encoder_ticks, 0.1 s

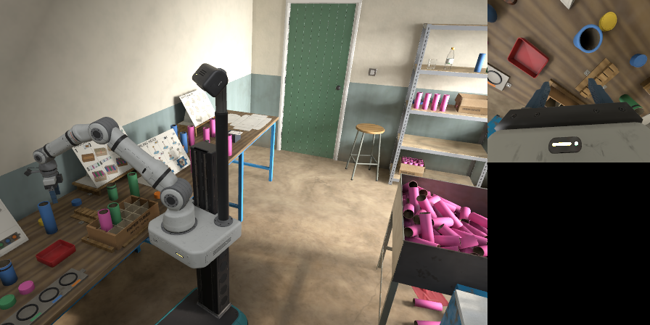R joints 67 43 76 0 60 -34, 316 -590 232, 0 0 -100, -54 -84 0, 76. Torso joints 590. Base. Camera 837 917 1057, -73 -53 -43, -59 81 1
2806,2541,2917,2050,2733,1663,76,590,0,0,2048

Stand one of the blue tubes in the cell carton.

2805,2647,2715,2050,2826,1664,76,590,0,0,2048
